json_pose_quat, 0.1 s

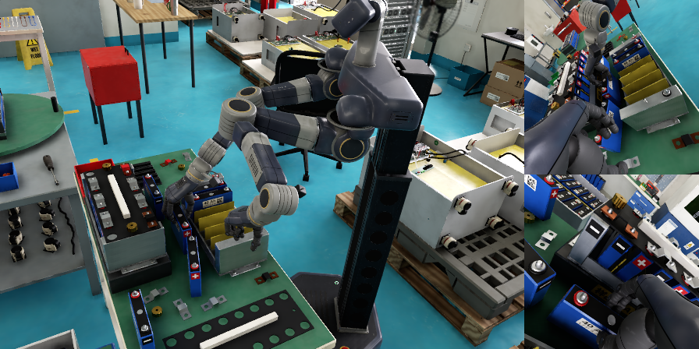R 559 191 97, 1 1 -100, 87 49 1, 28, tips 15 25 125, 24 68 126, 7 68 126, -10 40 66, -21 39 60. L 333 409 218, 0 0 -100, -71 71 0, 40, tips 15 -19 124, 24 -74 126, 6 -74 125, -10 -40 66, -21 -39 59. Base. Camera 290 1222 962, 1 -83 -55, -100 -5 6
{"right": {"position": [0.559, 0.191, 0.097], "rotation": [0.003, 0.506, 0.862, 0.005], "gripper": 0.028, "thumb": [0.015, 0.025, 0.125], "index": [0.024, 0.068, 0.126], "middle": [0.007, 0.068, 0.126], "ring": [-0.010, 0.040, 0.066], "little": [-0.021, 0.039, 0.060]}, "left": {"position": [0.333, 0.409, 0.218], "rotation": [0.000, 0.384, -0.924, 0.000], "gripper": 0.040, "thumb": [0.015, -0.019, 0.124], "index": [0.024, -0.074, 0.126], "middle": [0.006, -0.074, 0.125], "ring": [-0.010, -0.040, 0.066], "little": [-0.021, -0.039, 0.059]}, "base": [0.000, 0.000, 0.000]}

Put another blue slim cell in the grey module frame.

{"right": {"gripper": 0.012, "thumb": [0.015, 0.037, 0.122], "index": [0.023, 0.061, 0.124], "middle": [0.006, 0.062, 0.124], "ring": [-0.010, 0.040, 0.065], "little": [-0.021, 0.039, 0.059]}, "left": {"index": [0.023, -0.074, 0.125], "middle": [0.006, -0.075, 0.126]}}
